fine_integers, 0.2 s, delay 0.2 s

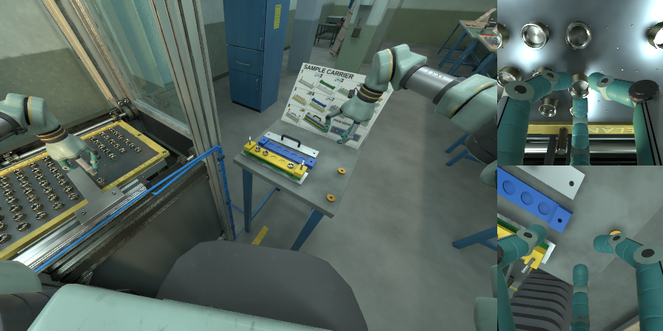R 641 -246 160, 6 13 -99, -48 -86 -14, 48, tips 0 -47 147, 21 12 146, -21 13 146. L 424 647 69, 0 0 -100, 100 2 0, 20, tips 0 18 146, 16 -9 146, -16 -9 146. Base. Head 8 47. Camera 105 13 532, 67 9 -74, 14 -99 0
64058,-24615,15990,-29034,7551,-415,4842,0,-4733,14683,2122,1243,14608,-2117,1275,14638,42425,64728,6931,21943,22472,-53,2028,0,1786,14607,1567,-915,14620,-1606,-899,14605,0,0,0,1402,8209

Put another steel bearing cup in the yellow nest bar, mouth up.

64032,-24619,16009,-29030,7552,-416,4804,0,-4715,14683,2117,1230,14612,-2111,1255,14609,42330,64732,8520,21954,22476,-65,537,0,1352,14418,994,-569,14338,-1047,-579,14315,3,0,-1,1379,8207
